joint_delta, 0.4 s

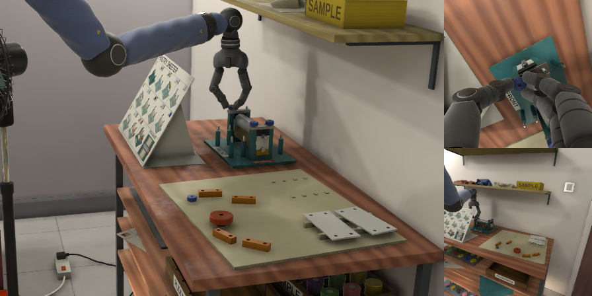R joints 37 9 0 62 31 -99 34, 946 -426 903, 2 -5 -100, 35 -93 5, 13, tips 0 -19 176, 15 16 178, -15 17 178. Torso joints 931. Base. Camera -1007 -1558 1464, 82 49 -30, 52 -85 4

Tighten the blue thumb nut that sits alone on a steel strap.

R547504444416721488792487t500506498i500496499m500495499 B500500500
